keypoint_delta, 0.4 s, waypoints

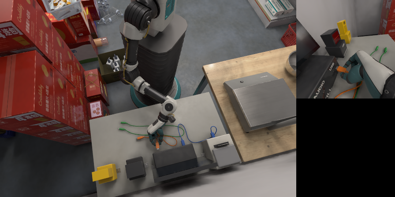R 23 942 107, 15 64 -75, -98 -1 -21, 5, tips 16 32 124, 16 59 125, 7 45 63, -10 43 56, -22 42 51. Base. Camera 1844, -2 93 37, 100 3 0

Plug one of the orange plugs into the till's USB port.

R498495492499513512510512512t503523492i505477490m500500500r500500499l501499501 B500500500
